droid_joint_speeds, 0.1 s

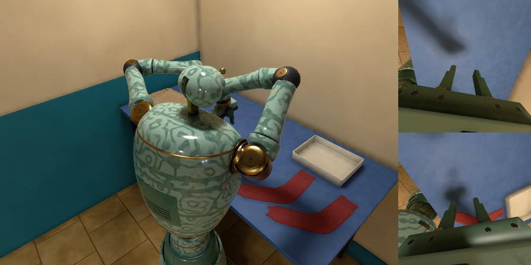R joints 135 0 -109 108 135 -84 56, 376 33 1048, 19 -8 -98, 90 -38 21, 40. L joints 127 57 -111 117 123 -94 -26, 475 258 1052, 22 -2 -98, 90 -38 21, 41. Torso joints 305. Base. Camera -514 -478 1778, 63 49 -61, 59 -81 -4

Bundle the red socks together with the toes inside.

[0.00, 0.00, 0.00, 0.00, 0.00, 0.00, 0.00, 0.63, 0.00, 0.00, 0.00, 0.00, 0.00, 0.00, 0.00, 0.63, 0.000, -0.066, -0.197, -0.08]
